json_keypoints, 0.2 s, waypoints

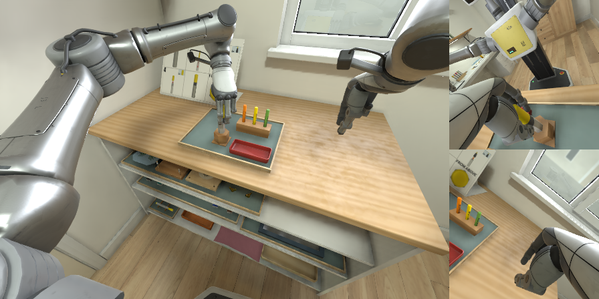R 541 -171 182, 0 0 -100, 99 -16 0, 10, tips 15 31 134, 17 69 135, 7 47 80, -11 43 71. L 614 150 111, 0 0 -100, 88 47 -1, 25, tips 15 -30 134, 26 -71 135, 7 -71 135, -11 -44 71. Base. Camera 136 20 417, 72 18 -68, 24 -97 0
{"right": {"points": [540.8, -170.9, 301.7, 526.1, -168.1, 181.7, 556.1, -173.0, 181.7], "thumb": [15.4, 31.4, 134.0], "index": [16.6, 68.8, 135.2], "middle": [6.8, 47.3, 80.3], "ring": [-10.7, 43.3, 71.4]}, "left": {"points": [614.1, 150.0, 230.5, 633.5, 160.0, 110.4, 593.8, 139.0, 110.6], "thumb": [15.2, -30.2, 134.5], "index": [25.7, -71.2, 135.0], "middle": [6.8, -71.3, 135.5], "ring": [-10.9, -43.7, 70.9]}, "base": [0.0, 0.0, 0.000]}

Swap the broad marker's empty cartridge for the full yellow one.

{"right": {"points": [541.2, -170.7, 301.5, 525.8, -168.4, 181.6, 555.9, -173.0, 181.5], "thumb": [15.1, 30.6, 133.9], "index": [16.4, 69.4, 135.3], "middle": [6.1, 47.1, 80.1], "ring": [-10.7, 43.3, 71.5]}, "left": {"points": [614.3, 149.9, 230.5, 628.2, 157.7, 110.4, 599.0, 141.3, 110.6], "thumb": [16.4, -37.2, 134.5], "index": [25.7, -67.2, 135.0], "middle": [6.8, -64.8, 135.5], "ring": [-10.9, -44.2, 69.6]}, "base": [0.2, -0.2, 0.000]}
